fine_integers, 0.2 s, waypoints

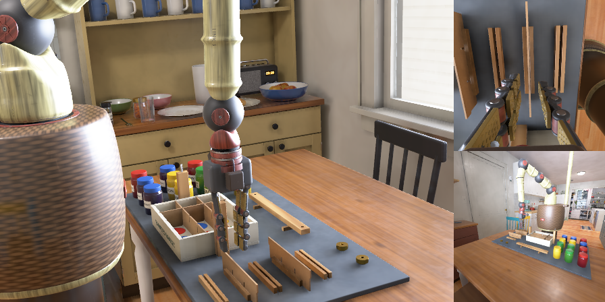R 415 -158 111, 0 0 -100, -98 -20 0, 26. Camera 224 -1235 608, 17 95 -26, 98 -20 -7
41545,-15812,11081,-24334,19850,42,2601

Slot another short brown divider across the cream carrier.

41667,-15727,11088,-24324,19847,43,2601
